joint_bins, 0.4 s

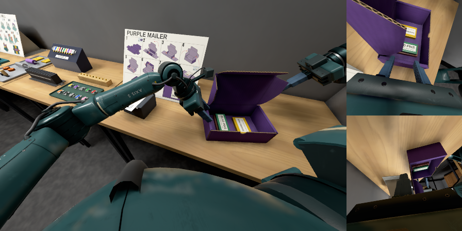R joints 78 96 -69 75 130 -98 -85, 349 -535 148, 21 62 -75, -94 33 1, 0. L joints 74 -4 -74 83 -89 67 -29, 358 -230 82, -22 -63 -75, -94 33 -1, 50. Torso joints 323. Base. Head -16 48. Camera 104 -21 399, 65 -19 -74, -28 -96 0

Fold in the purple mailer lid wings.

123 150 111 153 164 145 118 0 128 128 128 128 128 128 128 116 128 128 128 128 128 128
